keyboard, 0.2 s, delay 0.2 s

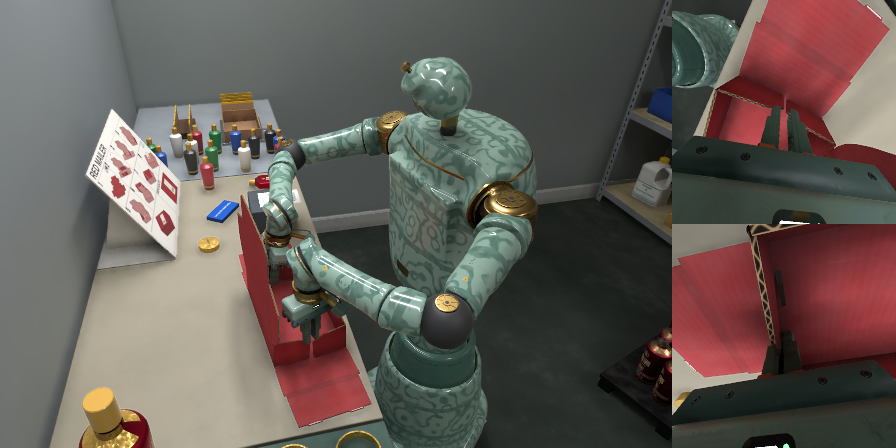R -164 859 1016, -15 99 -7, 40 0 -91, 3. L -50 802 759, 0 100 1, -81 0 -59, 12. Base. Camera 875, 0 56 83, 100 -1 0

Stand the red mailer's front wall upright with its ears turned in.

R> d3 r7 e1 j1 z30
